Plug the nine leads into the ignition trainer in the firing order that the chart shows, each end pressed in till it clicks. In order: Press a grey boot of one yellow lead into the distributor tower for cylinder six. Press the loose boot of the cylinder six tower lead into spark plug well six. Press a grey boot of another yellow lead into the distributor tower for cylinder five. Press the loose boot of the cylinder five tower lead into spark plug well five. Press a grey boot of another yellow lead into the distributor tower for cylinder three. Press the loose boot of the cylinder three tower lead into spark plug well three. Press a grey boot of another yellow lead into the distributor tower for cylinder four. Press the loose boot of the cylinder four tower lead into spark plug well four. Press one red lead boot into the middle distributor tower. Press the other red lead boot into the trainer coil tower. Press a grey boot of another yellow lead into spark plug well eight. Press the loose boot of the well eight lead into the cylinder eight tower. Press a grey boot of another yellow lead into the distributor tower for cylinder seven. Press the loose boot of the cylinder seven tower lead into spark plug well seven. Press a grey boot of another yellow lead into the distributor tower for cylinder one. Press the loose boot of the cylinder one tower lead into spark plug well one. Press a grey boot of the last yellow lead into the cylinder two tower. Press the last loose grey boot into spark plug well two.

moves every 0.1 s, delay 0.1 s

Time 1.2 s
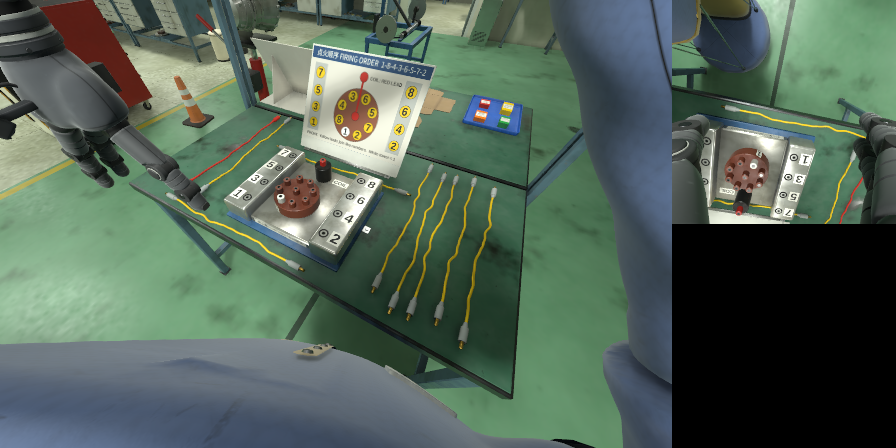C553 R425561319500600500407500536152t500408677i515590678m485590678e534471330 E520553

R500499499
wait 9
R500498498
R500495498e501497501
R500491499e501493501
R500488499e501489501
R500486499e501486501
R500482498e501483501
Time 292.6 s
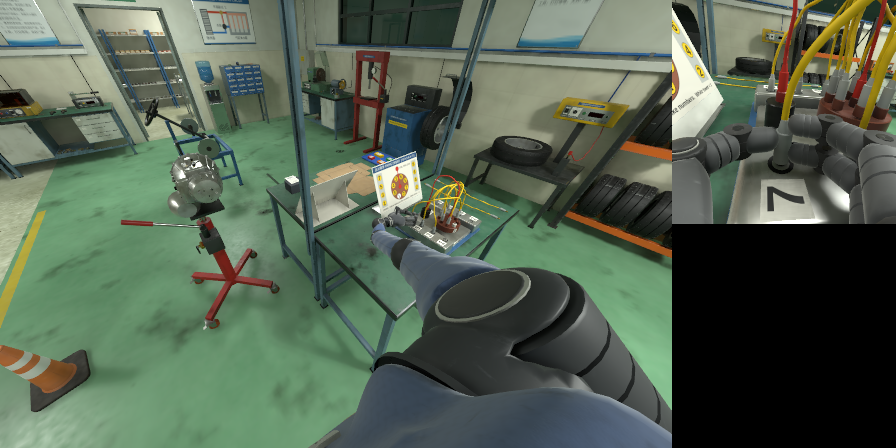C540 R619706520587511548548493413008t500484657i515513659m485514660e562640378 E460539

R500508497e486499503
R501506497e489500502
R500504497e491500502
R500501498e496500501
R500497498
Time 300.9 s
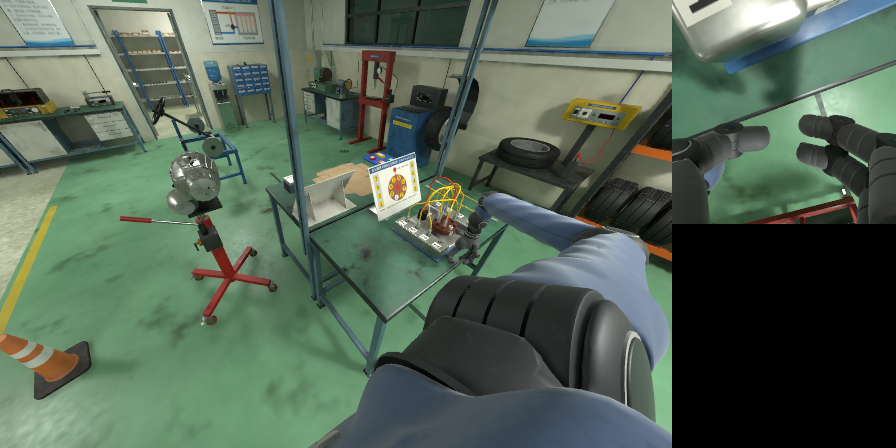C540 R657719436500600496599501516025t500475658i515523660m485523660e656594337 E460539

B482476508
B481475509
B481474510
B479472510
B478471511
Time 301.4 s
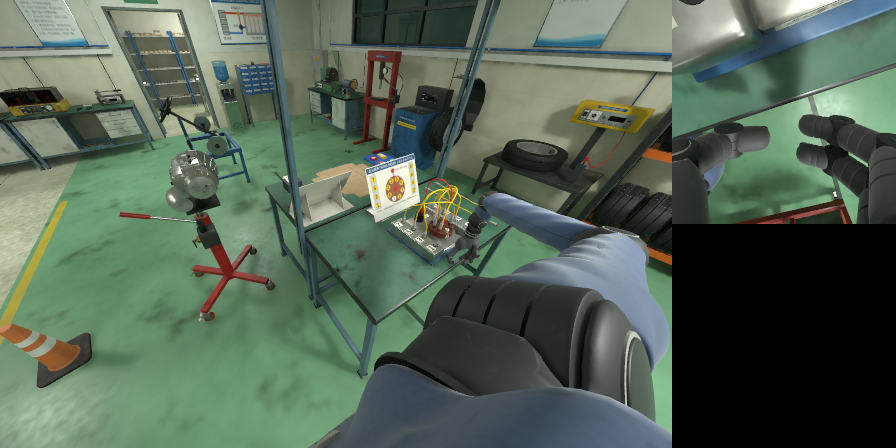C540 R657719436500600496599501516025t500475658i515523660m485523660e656594337 E460539

B477470511
B476468511
B476467512
B475466513
B474465513
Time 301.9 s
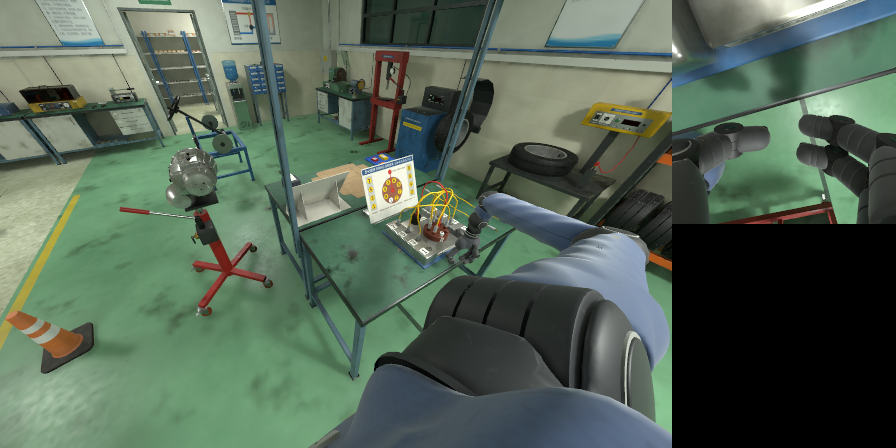C540 R656719436500600496599501516025t500475658i515523660m485523660e654594336 E460539

B474465513
B473464513
B472463513
B472462514
B471461514
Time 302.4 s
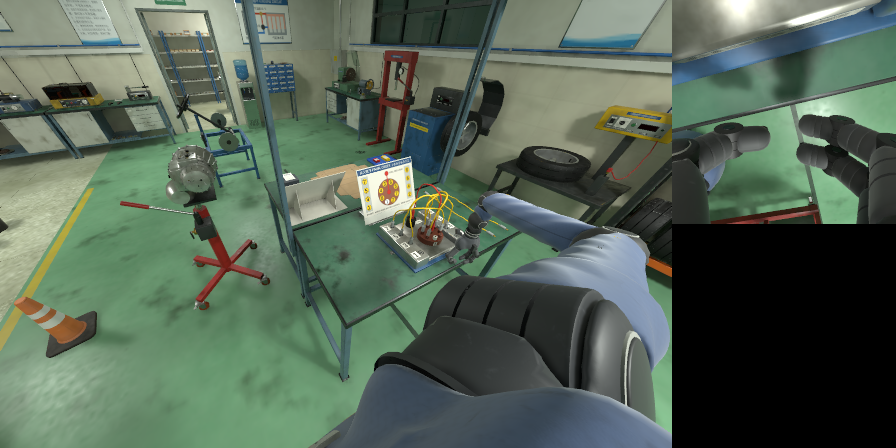C540 R657719436500600496599501516025t500475658i515523660m485523660e654594336 E460539

B471461514
B471460514
B471461514
B470461515
B470459515
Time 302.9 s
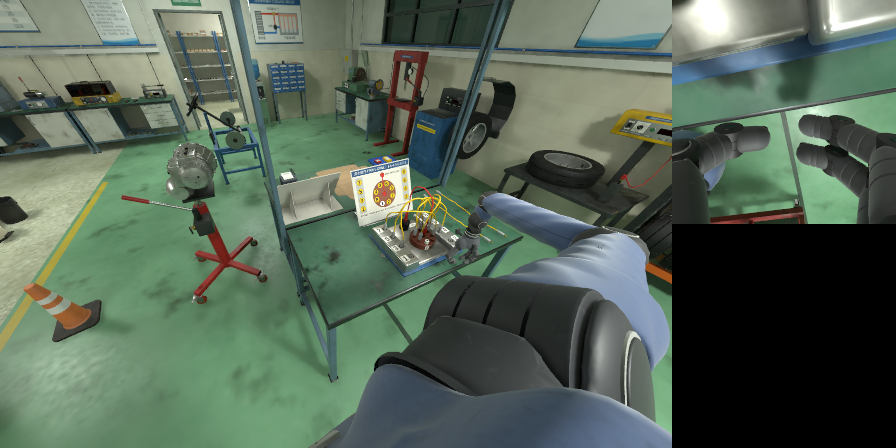C540 R656719436499600496599501516025t500475658i515523660m485523660e653594336 E460539

B470460514
B470460514
B470460515
B470460515
B471460514
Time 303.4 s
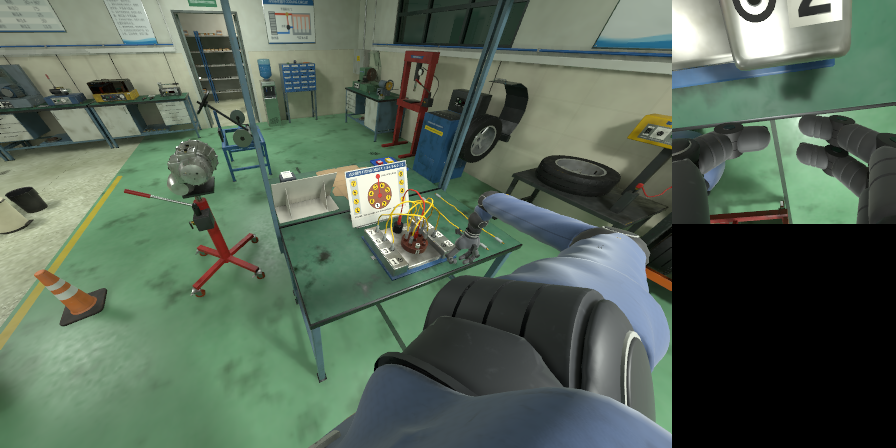C540 R656719436499600496599501516025t500475658i515523660m485523660e653594336 E460539

B471460514
B471461514
B472462514
B472462514
B472463514
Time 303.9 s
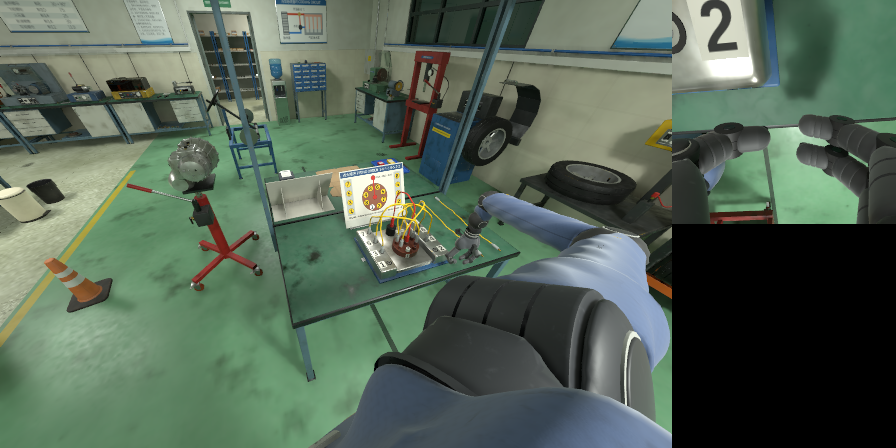C540 R656719436499600496599501516025t500475658i515523660m485523660e655594337 E460539

B473464513
B473464513
B474465513
B475466513
B476467512
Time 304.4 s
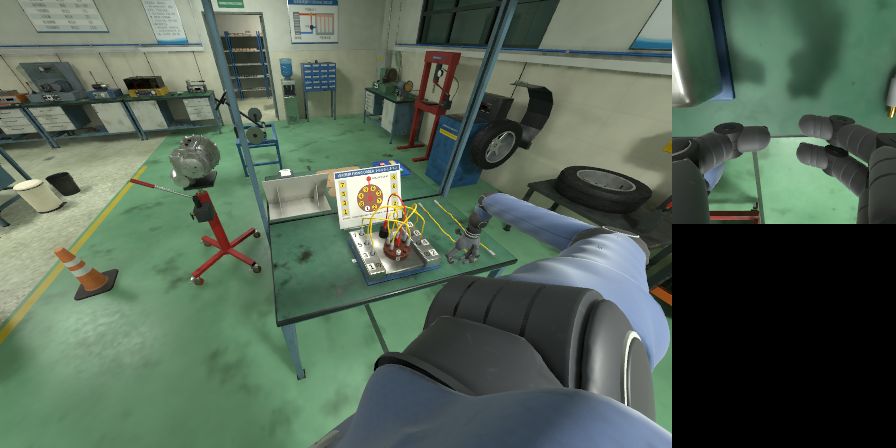C540 R656719436499600496599501516025t500475658i515523660m485523660e654594336 E460539

B476468511
B477469511
B478470511
B479472510
B480474510
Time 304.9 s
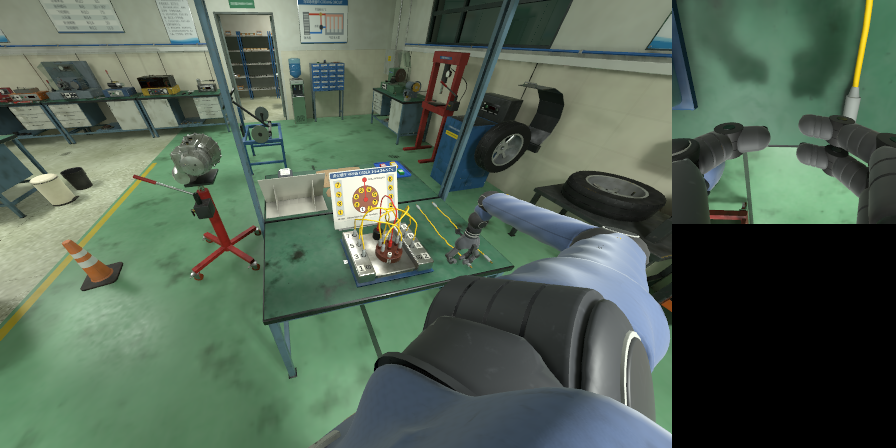C540 R656719436499600496599501516025t500475658i515523660m485523660e655594337 E460539

B481475509
B482476508
B483477508
B484479508
B485481507
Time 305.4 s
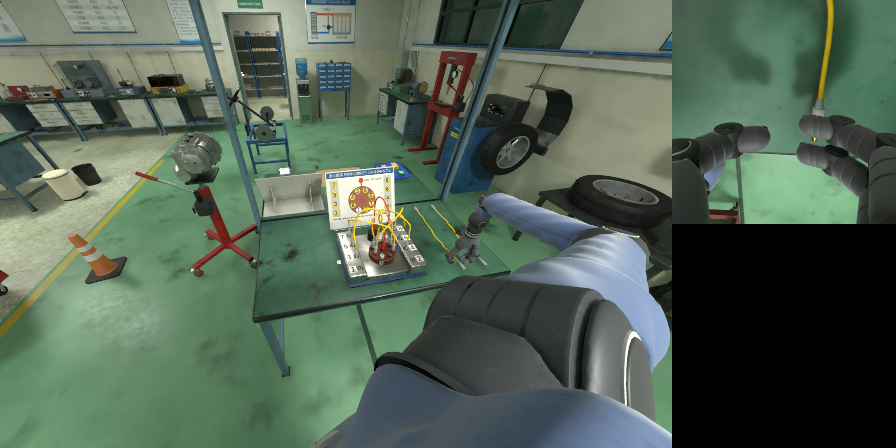C540 R656719436499600496599501516025t500475658i515523660m485523660e655594337 E460539

B487482507
B488484506
B489486505
B491487505
B492489504
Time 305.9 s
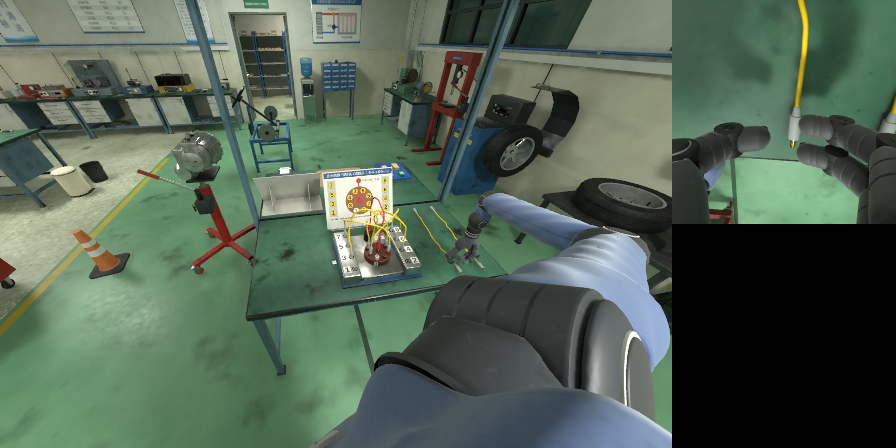C540 R656719436499600496599501516025t500475658i515523660m485523660e655594337 E460539

B493491503
B494493503
B496494502
B497496501
hold
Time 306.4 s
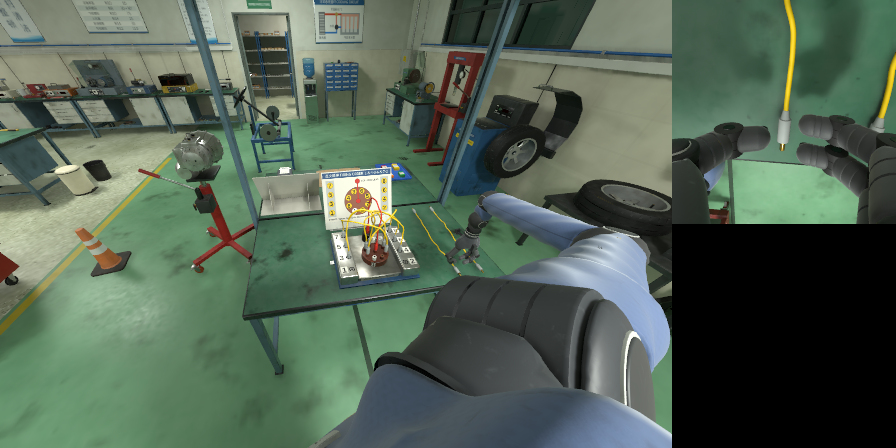C540 R656719436500600496599501516025t500475658i515523660m485523660e655594337 E460539

hold
hold
R500500496500501500500
R501503494500502500500
R501508493500503500500
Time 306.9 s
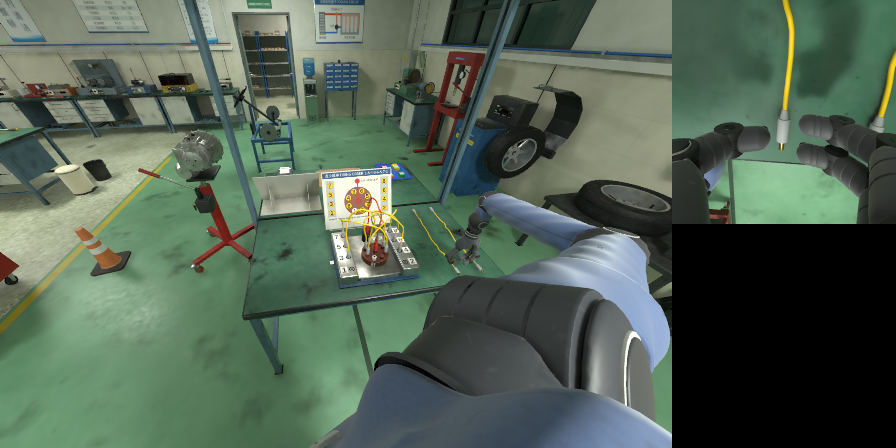C540 R657720435500600496599501515025t500475658i515523660m485523660e656595336 E460539

R500511494
R499516495501501501500
R499520497
R499517497
R499512498
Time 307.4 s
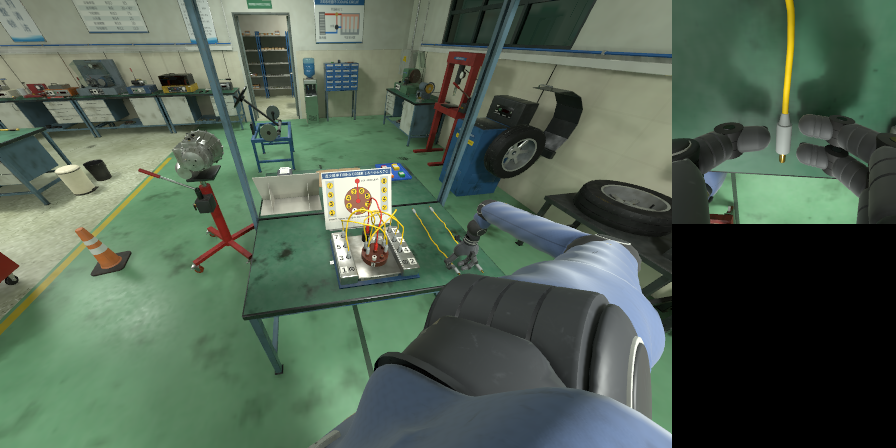C540 R656729434498600496599502513025t500475658i515523660m485523660e654600336 E460539

hold
R500499498
R500498497
hold
hold
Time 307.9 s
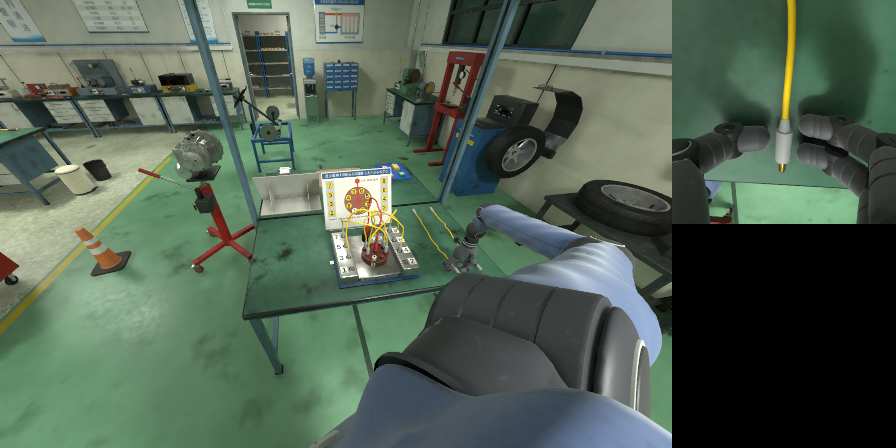C540 R656731433499600496599502513025t500475658i515523660m485523660e653601336 E460539

hold
R500498498
hold
R500498497
hold
R500498498
hold
Rt500505500i500495500m500495500
hold
Ri500495500m500495500
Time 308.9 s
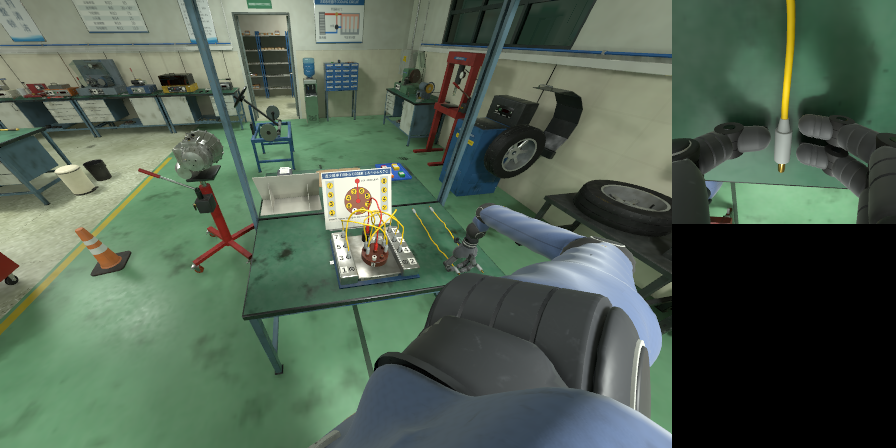C540 R657731433499600496599502513021t500478658i515521660m485521660e653601336 E460539

Rt500503500i500495500m500495500
Ri500495500m500495500
Rt500503500i500495500m500495500
Rt500498500i500495500m500501500
Ri500495500
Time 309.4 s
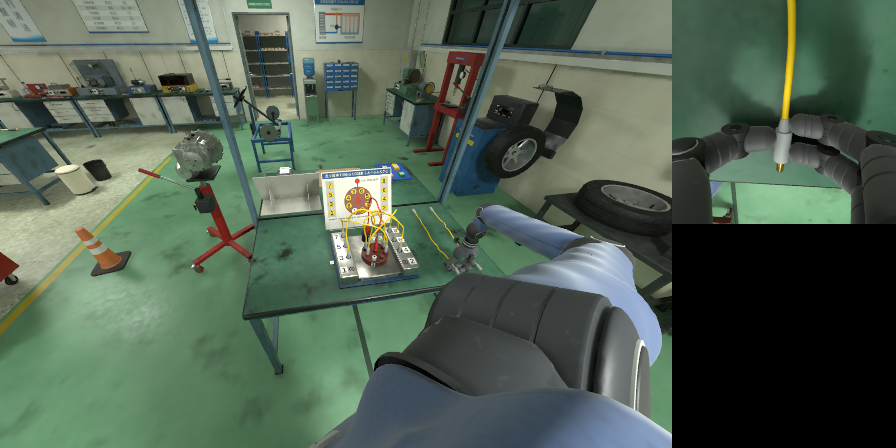C540 R657731433499600496599502513011t500481659i515514661m485515660e653601336 E460539

Rt500507496i500495497m500494497
Rt500515492i500492494m500488494
Rt500520489i500488492m500484492
Ri500486492m500484492
R499492498
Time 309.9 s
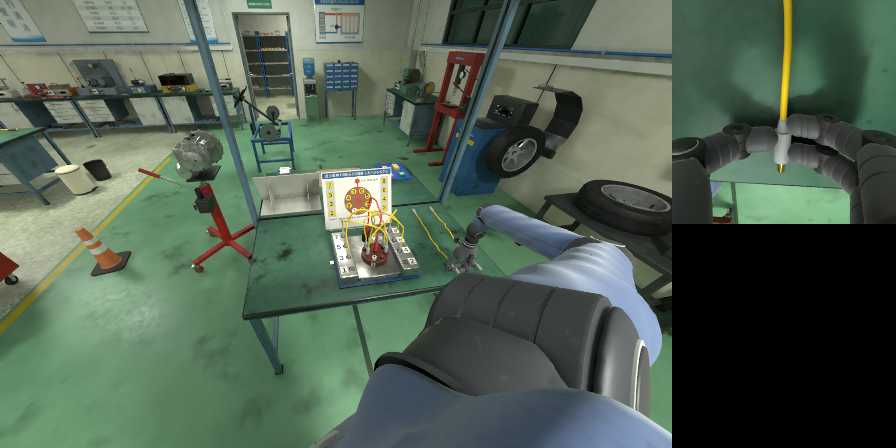C540 R657731433499600496599502513007t500483658i515511659m485515659e653601336 E460539

R499481498t500518489
R498475497502499500500
R498475496506497500500m500483492e511501480
R499476496509496500500e512512470
R499475496510496500500e510519465
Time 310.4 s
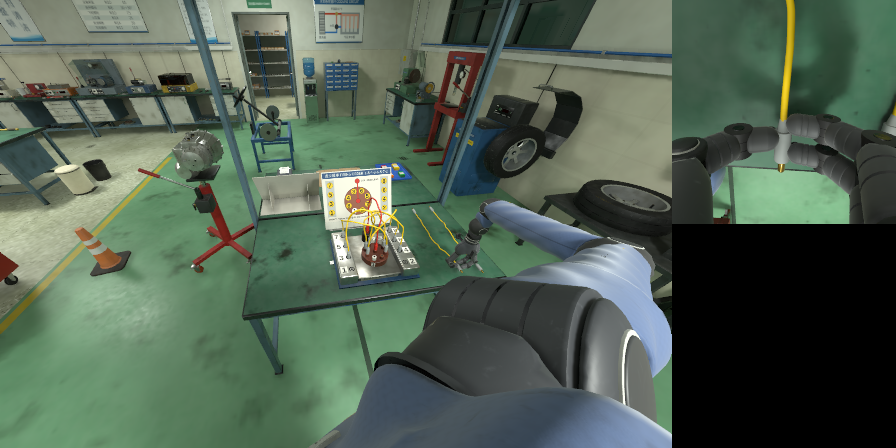C540 R656722433499600502599501516007t500484658i515511660m485514660e659600326 E460539

R495476492511495500500t500519488i500485491m500483491e509525457
R491478487513494501500
R488478485514494501500
R484476481516495501500
R479476476517494502500
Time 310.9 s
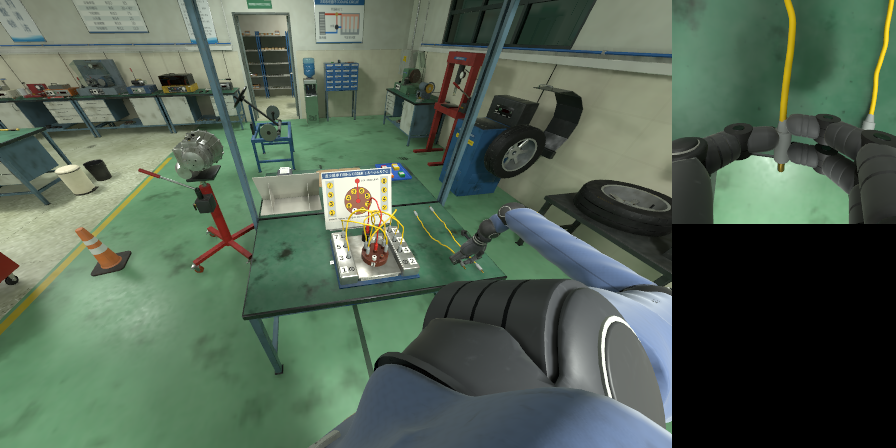C540 R653710430498598522597497524007t500484658i515511660m485514660e664609303 E460539

R476477472518494503500
R474478471519494503500e493527426
R472479471519494504500e487528427
R468481474519495505500e479533430
R464483477520495505500e471537433
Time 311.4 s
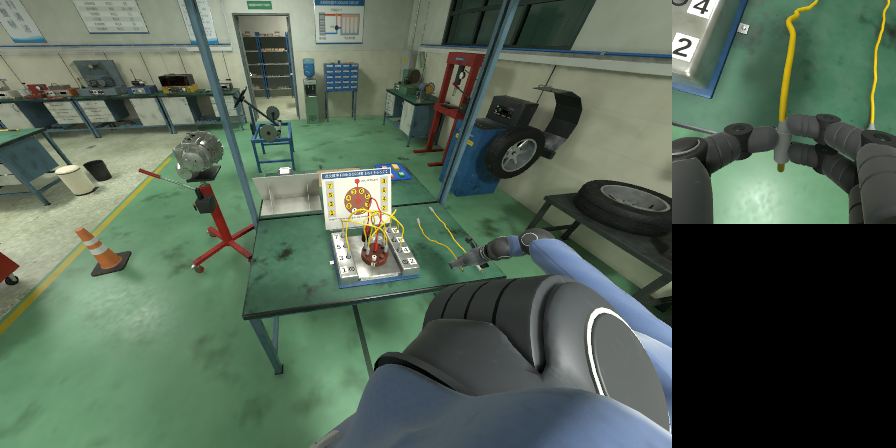C540 R639696416490584554594490533007t500484659i515511660m485514660e661625257 E460539

R459485480521495505500e463541437
R454487484521495506500e456544444
R449490489521495507500e450547452
R447493495521496507500e447547463
R445497499520496507500
